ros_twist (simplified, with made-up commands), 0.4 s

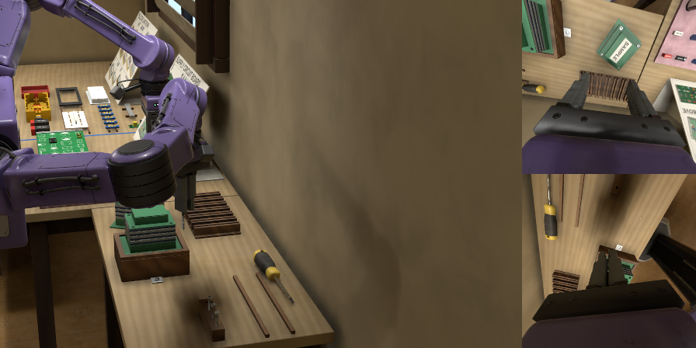R 434 -103 955, 0 -1 -100, -89 -46 1, 8. L 436 225 975, 0 0 -100, 2 100 0, 68. Base. Camera 120 -1618 1591, 28 90 -35, 96 -29 2

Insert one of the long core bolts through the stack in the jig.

right_twist: {linear: {x: -0.018, y: 0.147, z: -0.024}, angular: {x: 0.01, y: 0.00, z: 0.55}}
right_gripper: {position: 0.000}
left_twist: {linear: {x: 0.000, y: 0.000, z: 0.000}, angular: {x: 0.00, y: 0.00, z: 0.00}}
left_gripper: {position: 0.068}
cmd_vel: {linear: {x: 0.000, y: 0.000}, angular: {z: 0.000}}
